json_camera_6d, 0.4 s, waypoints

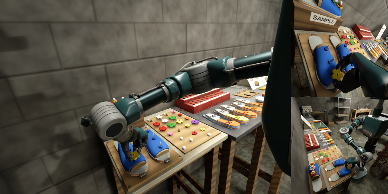R -42 204 480, 10 94 32, 41 -33 85, 29, tips 15 25 124, 24 69 125, 6 68 125, -10 43 56, -22 41 51. Base. Camera 419, -10 -94 -32
{"arm": {"position": [-0.042, 0.204, 0.480], "rotation": [-0.908, -0.044, 0.416, 0.405, -0.335, 0.851], "gripper": 0.029, "thumb": [0.015, 0.025, 0.124], "index": [0.024, 0.069, 0.125], "middle": [0.006, 0.068, 0.125], "ring": [-0.010, 0.043, 0.056], "little": [-0.022, 0.041, 0.051]}, "base": [0.000, 0.000, 0.000]}

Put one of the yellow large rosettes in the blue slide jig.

{"arm": {"position": [-0.041, 0.213, 0.483], "rotation": [-0.908, -0.045, 0.416, 0.406, -0.335, 0.850], "gripper": 0.014, "thumb": [0.016, 0.034, 0.122], "index": [0.023, 0.064, 0.124], "middle": [0.006, 0.064, 0.123], "ring": [-0.010, 0.043, 0.056], "little": [-0.021, 0.041, 0.051]}, "base": [0.000, 0.000, 0.000]}
